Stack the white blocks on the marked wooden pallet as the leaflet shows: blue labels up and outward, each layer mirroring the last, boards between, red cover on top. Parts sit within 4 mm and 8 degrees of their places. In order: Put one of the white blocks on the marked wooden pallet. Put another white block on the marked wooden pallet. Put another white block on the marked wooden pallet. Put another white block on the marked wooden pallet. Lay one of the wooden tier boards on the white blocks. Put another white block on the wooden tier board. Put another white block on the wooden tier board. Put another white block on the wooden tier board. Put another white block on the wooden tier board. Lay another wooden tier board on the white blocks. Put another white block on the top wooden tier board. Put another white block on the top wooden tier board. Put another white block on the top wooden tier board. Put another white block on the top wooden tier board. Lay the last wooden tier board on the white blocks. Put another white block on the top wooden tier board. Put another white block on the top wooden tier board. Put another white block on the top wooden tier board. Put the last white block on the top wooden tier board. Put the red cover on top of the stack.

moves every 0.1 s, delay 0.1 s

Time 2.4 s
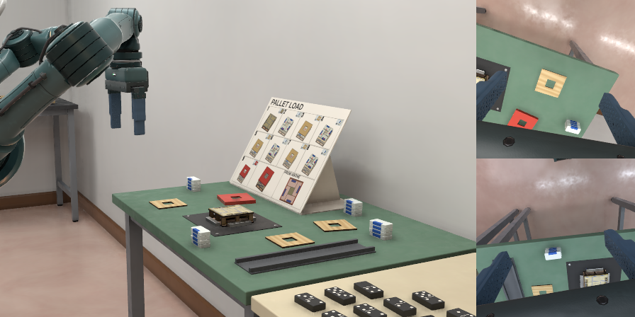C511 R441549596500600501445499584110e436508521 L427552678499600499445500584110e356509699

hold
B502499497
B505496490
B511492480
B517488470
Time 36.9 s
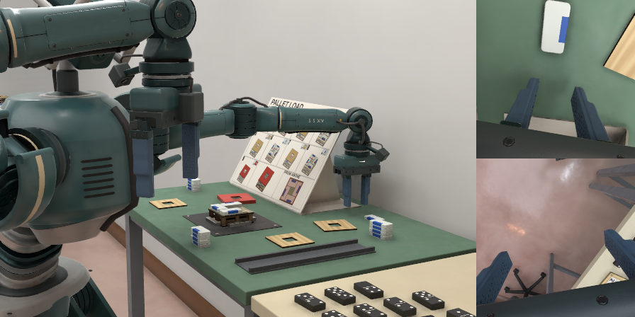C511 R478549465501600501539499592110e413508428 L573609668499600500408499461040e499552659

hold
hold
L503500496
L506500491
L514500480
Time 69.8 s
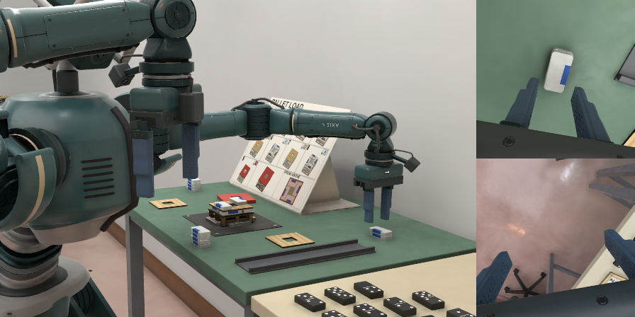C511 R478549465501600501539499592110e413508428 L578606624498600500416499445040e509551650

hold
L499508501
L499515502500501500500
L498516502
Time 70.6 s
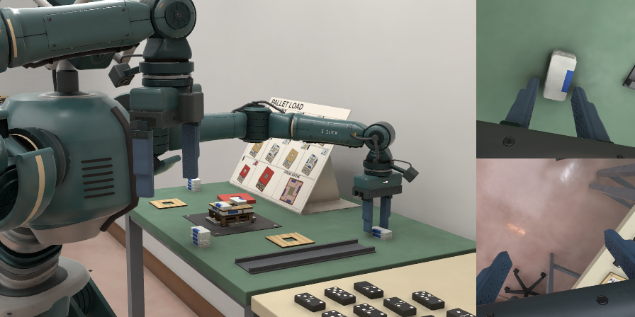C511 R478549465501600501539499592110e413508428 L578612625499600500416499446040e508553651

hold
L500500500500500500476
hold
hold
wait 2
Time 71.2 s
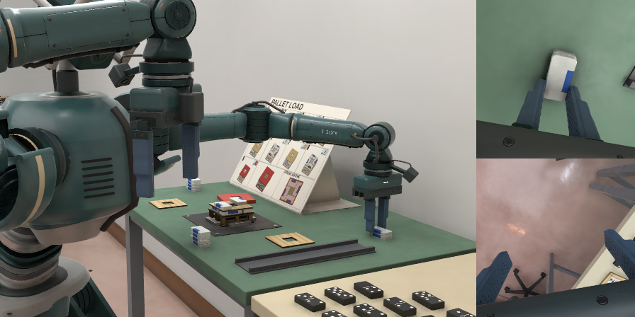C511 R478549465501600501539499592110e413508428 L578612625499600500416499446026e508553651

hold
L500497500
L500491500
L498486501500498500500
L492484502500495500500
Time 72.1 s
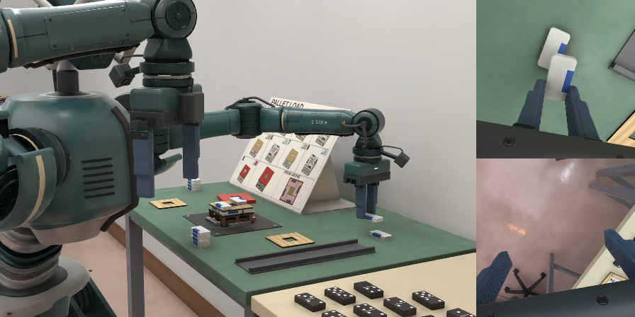C511 R478549465501600501539499592110e413508428 L569604627499600500427500432025e501551657

L439486517500469501500
L438488518500468501500
L436491519499468501500e442502524
L436494519499469501500e439505518
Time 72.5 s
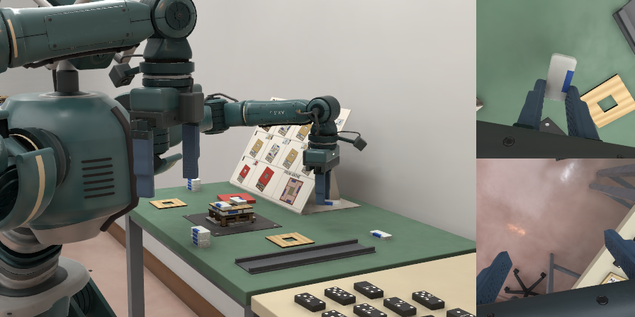C511 R478549465501600501539499592110e413508428 L544597634500600500463500407025e479550670

L436498518500469501500e437507511
L436500519500468501500e432507507
L437503518499469501500e431506500
L440506517499470501500e429499494
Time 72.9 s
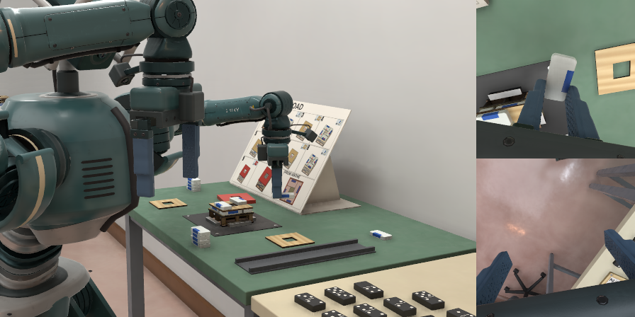C511 R478549465501600501539499592110e413508428 L514596642500600500513500401025e445553675

L452506513500474501500e441490491
L470504509500483501500
L486502505500491501500
hold
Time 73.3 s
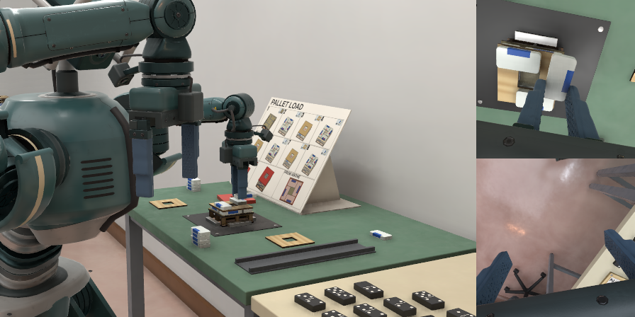C511 R478549465501600501539499592110e413508428 L497598647499600500543500410025e427551672

L498500501
hold
hold
hold
L500506500
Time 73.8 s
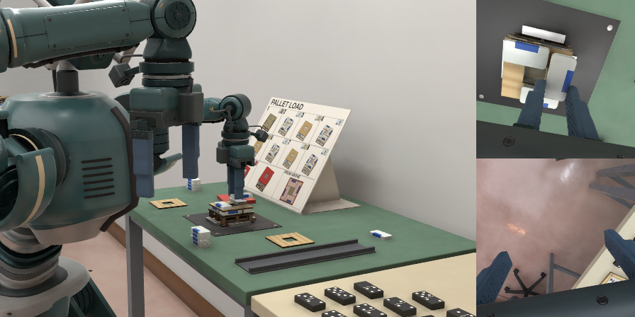C511 R478549465501600501539499592110e413508428 L496598647499600500545500411025e427551672

L500511500500499500500
L499512500
L499509500
L499507501
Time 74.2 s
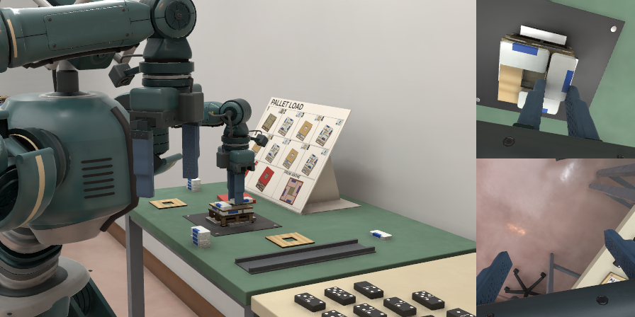C511 R478549465501600501539499592110e413508428 L496601647499600500546500411025e426551672

L499505501
hold
hold
L500500500
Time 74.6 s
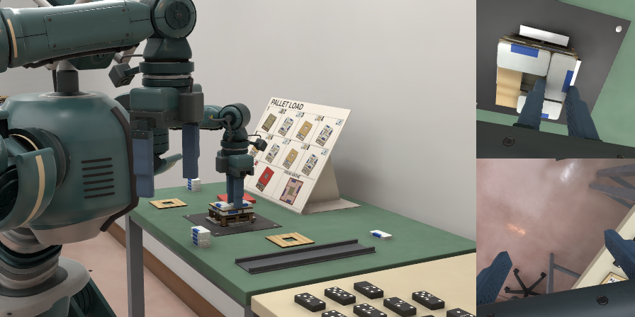C511 R478549465501600501539499592110e413508428 L496604647499600500546500411025e425551671

hold
L500500500500500500515
hold
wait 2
L500499500
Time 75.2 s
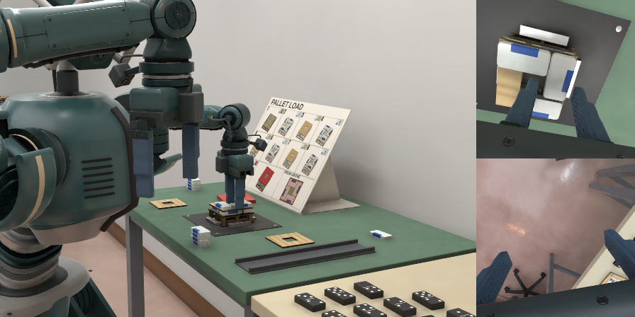C511 R478549465501600501539499592110e413508428 L496604647499600500546500411040e425551671

L500494500
L501489499500501500500
L506487498500504500500e508502503
L514489496500509500500e518503506
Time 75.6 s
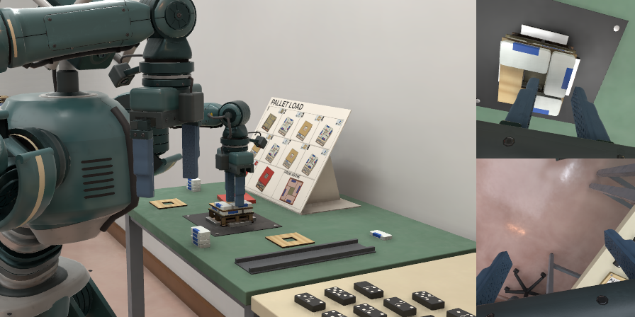C511 R478549465501600501539499592110e413508428 L496601647499600500545500411040e426550671

L531495491500517500500e539500509
L547500486500525500500e557499511
L558504483500530500500e569498507
L562505482500531500500e571498500
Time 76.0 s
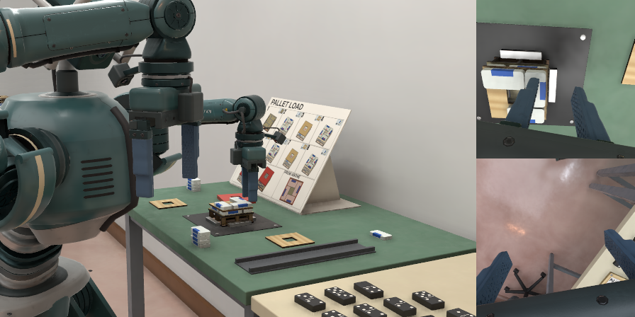C511 R478549465501600501539499592110e413508428 L508599644499600500524500403040e441551675

L563506482500531500500e568499495
L563507481500531499500e565501488
L563508481500531499500
L563509481500531499500
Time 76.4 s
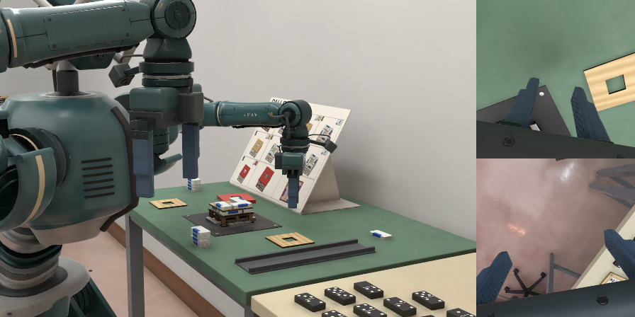C511 R478549465501600501539499592110e413508428 L534601637498600500479499402040e470550673

L563510482500531499500
L562511483500531499500
L560511483500531499500
L554511485500529499500
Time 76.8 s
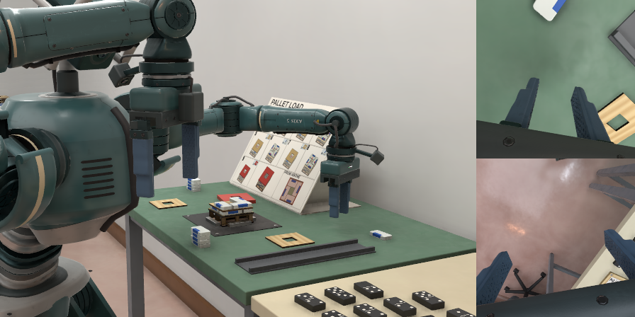C511 R478549465501600501539499592110e413508428 L560605629498600500439499421040e494552663

L539508490500522499500e530500473
L522505495500513499500
L510501499500506498500
hold
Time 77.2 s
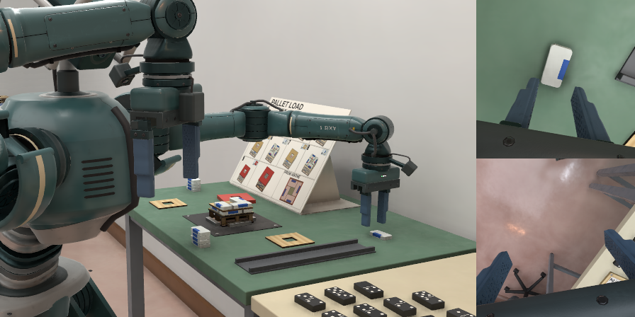C511 R478549465501600501539499592110e413508428 L577609624498600500417498445040e508552651

hold
L500500501500500500500
hold
L500500500
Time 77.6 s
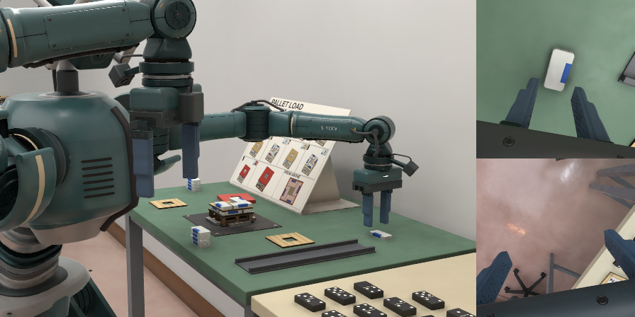C511 R478549465501600501539499592110e413508428 L578609625499600500416499446040e508552651

L500501500
L501507500500502500500
L501514500500504500500
L501514499
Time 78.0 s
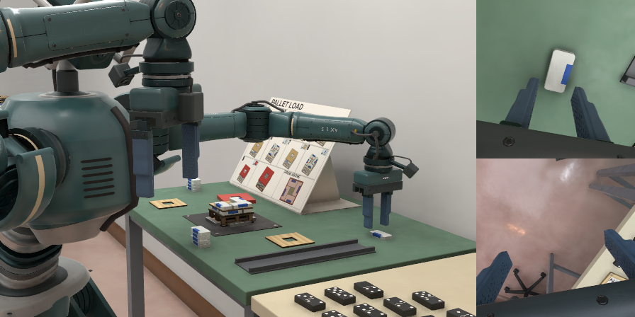C511 R478549465501600501539499592110e413508428 L578611625499600500415499448040e508553651

L500511500
hold
L500502500
hold
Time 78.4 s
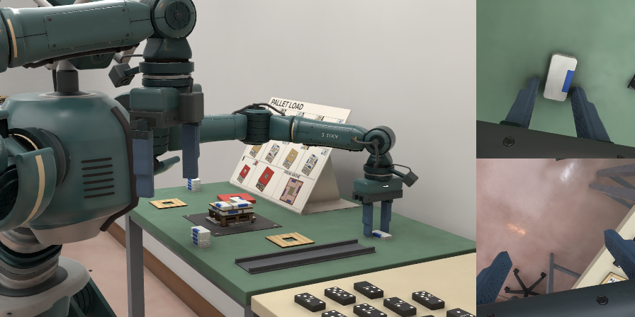C511 R478549465501600501539499592110e413508428 L578615624499600500414499449040e508554650

hold
L500500500500501500476
hold
hold
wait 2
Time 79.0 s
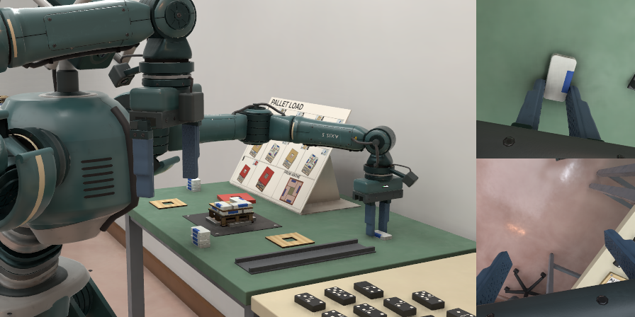C511 R478549465501600501539499592110e413508428 L578615624499600500413499450026e508554650

hold
L500499500
L500494500
L499488501
L495484502500503500500
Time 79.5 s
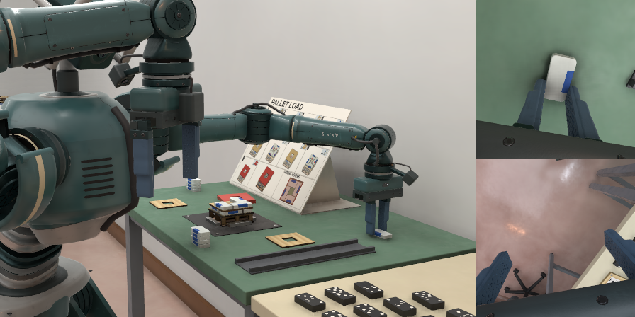C511 R478549465501600501539499592110e413508428 L578612625499600500413499450025e508553651

L488484505500508500500
L473483511500516500500
L459483518500524500500
L448483523500529500500
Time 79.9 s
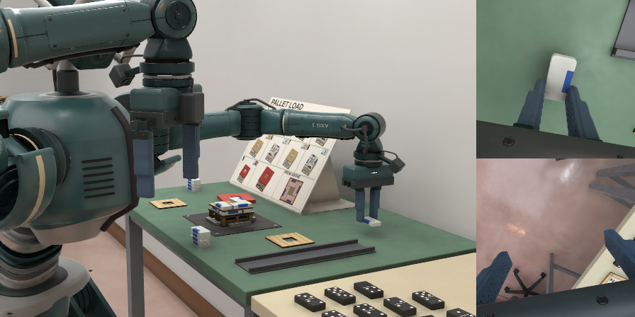C511 R478549465501600501539499592110e413508428 L570606628499600500406499465025e504552655

L444484524500530501500
L442486524500530501500
L441488524500530501500
L440490524500530501500e441500522
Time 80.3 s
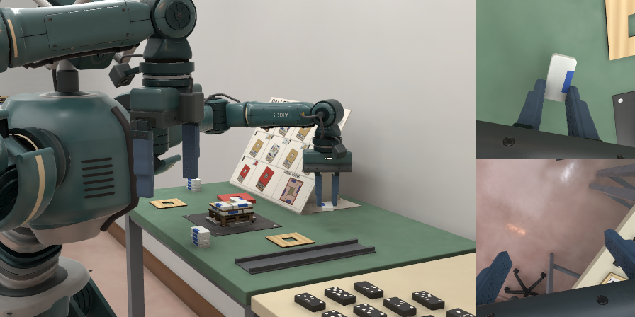C511 R478549465501600501539499592110e413508428 L547600637500600500400500507025e483550669

L441493525500530501500e440503516
L440495525500530501500e437504510
L440497525500530501500e435504504
L440499525500531501500e432505499
